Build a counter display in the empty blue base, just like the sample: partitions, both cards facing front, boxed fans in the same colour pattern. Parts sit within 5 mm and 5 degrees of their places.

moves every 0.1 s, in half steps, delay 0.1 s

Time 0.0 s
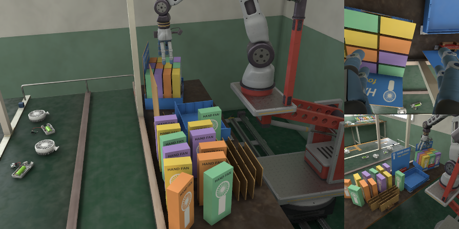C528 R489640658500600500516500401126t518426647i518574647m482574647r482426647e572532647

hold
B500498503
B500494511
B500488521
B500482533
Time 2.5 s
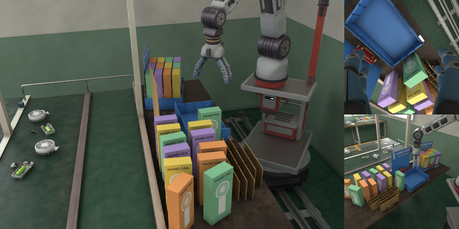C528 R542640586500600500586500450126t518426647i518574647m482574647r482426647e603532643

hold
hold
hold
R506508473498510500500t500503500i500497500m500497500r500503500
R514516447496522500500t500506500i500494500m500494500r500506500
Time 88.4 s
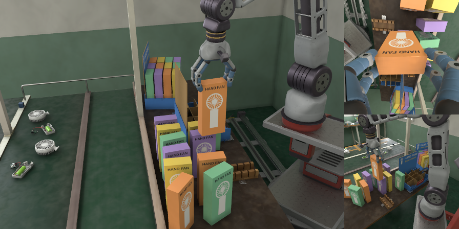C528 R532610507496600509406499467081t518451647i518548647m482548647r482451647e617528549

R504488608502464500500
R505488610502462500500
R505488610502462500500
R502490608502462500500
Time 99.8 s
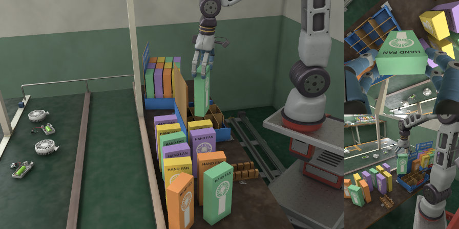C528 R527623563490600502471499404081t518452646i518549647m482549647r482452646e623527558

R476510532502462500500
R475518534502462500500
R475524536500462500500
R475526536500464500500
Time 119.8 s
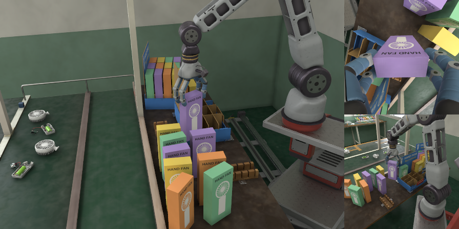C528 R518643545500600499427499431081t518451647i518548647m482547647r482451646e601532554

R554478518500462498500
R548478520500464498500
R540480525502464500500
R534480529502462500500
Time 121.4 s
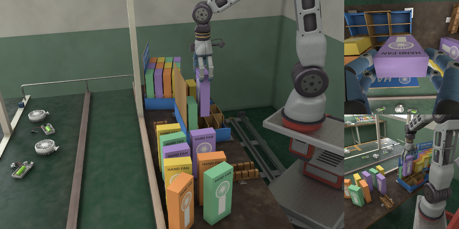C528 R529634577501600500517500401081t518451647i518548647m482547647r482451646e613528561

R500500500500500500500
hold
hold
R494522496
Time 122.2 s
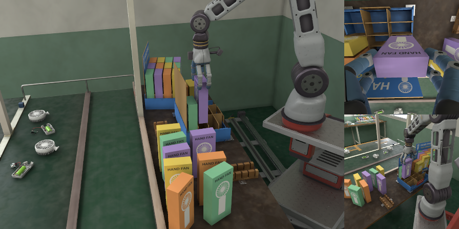C528 R527643576501600500517500401081t518451647i518548647m482547647r482451646e607530562

R500526504
R500526504
R498532504
R500550502
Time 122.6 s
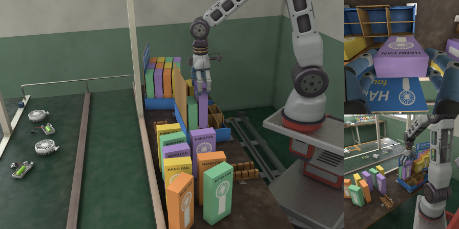C528 R527649576501600500517500401081t518451647i518548647m482547647r482451646e603531563

R500566500
R500570498
R502560498
R502536498
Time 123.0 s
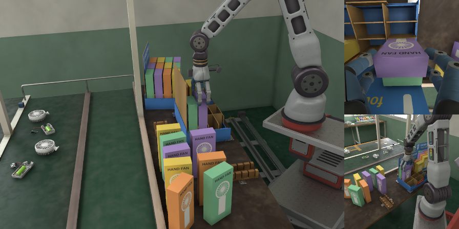C528 R527663576501600500517500401081t518451647i518548647m482547647r482451646e595534564

hold
hold
hold
R500502500t500507500i500489500m500489500r500512500
R500504500t500501500i500500501m500500501r500500501
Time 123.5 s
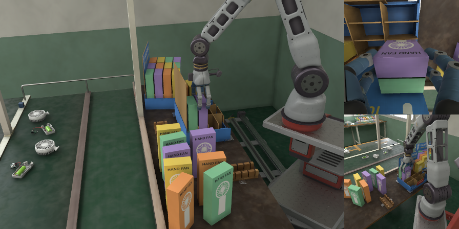C528 R527665576500600500517500401081t518451647i518548647m482548647r482451646e594534565

R500504500t500499500i500501500m500501500r500499500
hold
Rt500499500i500500499m500500499r500500499
Rr500499500
Rt500496500i500504500m500504500r500496500
R500494500t500495500i500506500m500506500r500495500
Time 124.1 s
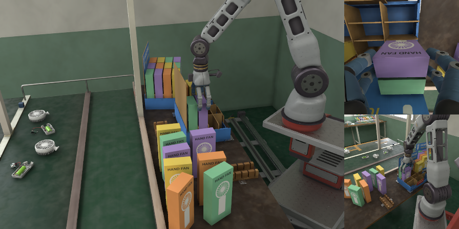C528 R527665576501600500517500401088t518447647i518551646m482551646r482447646e593535565

R500468500t500497500i500504500m500505500r500497500
R500436496500502500500m500502500r500500501
R500412480500508500500t500501500r500501500
R499408460500518500500r500501500
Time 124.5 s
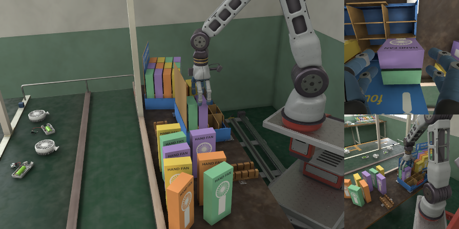C528 R527654575500600500514500401095t518444647i518555646m482555646r482444647e601532563

R501432438500528500500
R500462422500536500500
R501488412500540500500
R501502410498540500500
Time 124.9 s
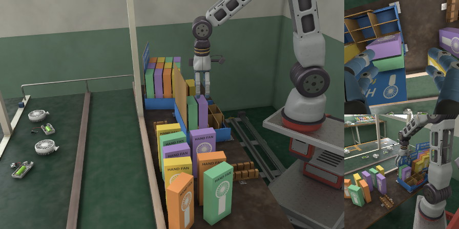C528 R528644559500600501490501400094t518445647i518555646m482556646r482445647e608529558

R499510410498540500500
R499510412498540498500
R501510412498540500500
R501510412498540500500
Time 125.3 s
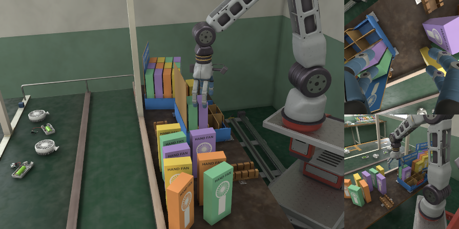C528 R528646540500600500462500407094t518445647i518555646m482556646r482445647e606530553

R501510410498540500500
R499510410498540500500
R501508412500540500500
R501510412500540500500
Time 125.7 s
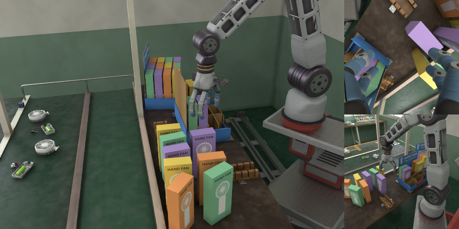C528 R528648521500600501437500422094t518445647i518555646m482556646r482445647e603531547

R499510412498540500500
R499510412498540500500
R501510412498540500500
R501510410498540500500
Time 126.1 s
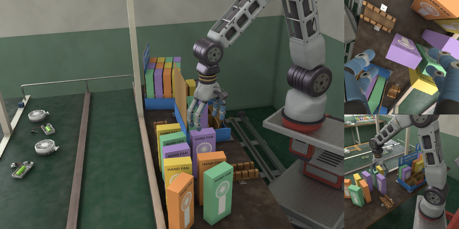C528 R529650503500600500417500444094t518445647i518555646m482556646r482445647e599534539

R501508412498540500500
R501510412498540500500
R501512412498540500500
R499518414500540500500
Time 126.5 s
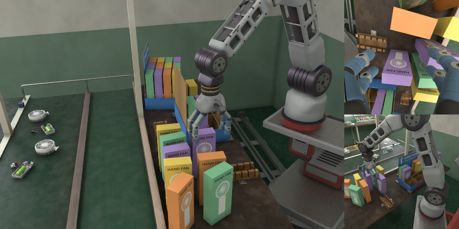C528 R529652484500600500405500470094t518445647i518555646m482556646r482445647e595538530

R500524428500534500500
R500528444498524500500
R500518470498512500500
hold
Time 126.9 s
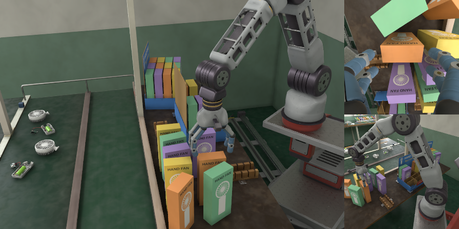C528 R529657472500600500401500488094t518445647i518555646m482556646r482445647e591542523

R500500500
hold
hold
hold
R500514500
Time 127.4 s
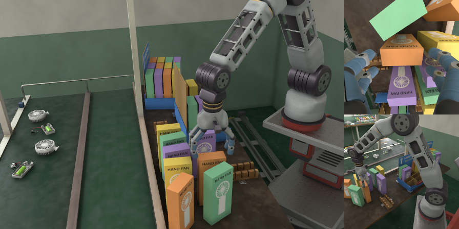C528 R529657472500600500401500488094t518445647i518555646m482556646r482445647e591542523

R500528500
R500536500
R500532500
R500520500
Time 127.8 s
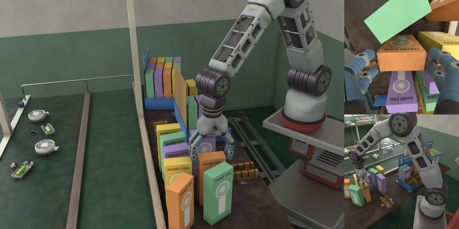C528 R529663472500600500401500488094t518445647i518555646m482556646r482445647e588544521

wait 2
Rt500501500i500497500m500498500r500502500
Rt500505500i500494500m500494500r500505500
Rr500505500
Ri500494500m500494500r500505500
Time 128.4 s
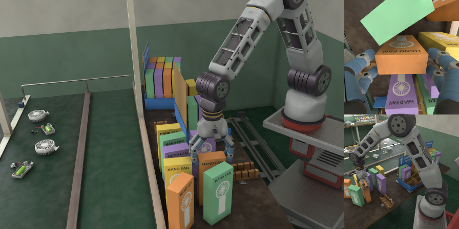C528 R529664472500600500401500488087t518449647i518551646m482551646r482449646e588544520

Rt500502500i500499500m500499500r500501500
Rt500501500i500494500m500494500r500506500
Rt500507500i500485500m500486500r500515500
Rt500513500i500477499m500478499r500523499
R500496502t500514500m500478499r500523499
R504470506500498500500r500523499
R509442515500494500500m500480499
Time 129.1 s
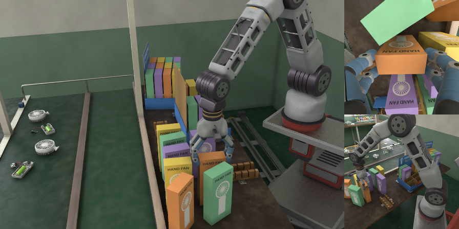C528 R529664472500600500401500488081t518450647i518548646m482547647r482450647e589543521

R523426536500484500500
R537428557500474500500
R546442575500466500500
R548462580500462500500
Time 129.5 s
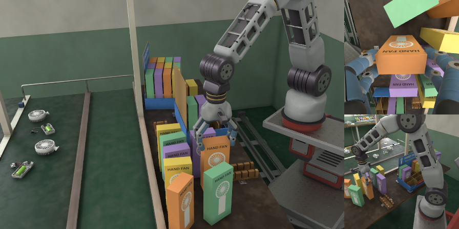C528 R535649481500600499403500474081t518450647i518548646m482548647r482451647e601535533

R551474584502460500500
R553478584502460500500
R553478584502462498500
R551478582500462498500
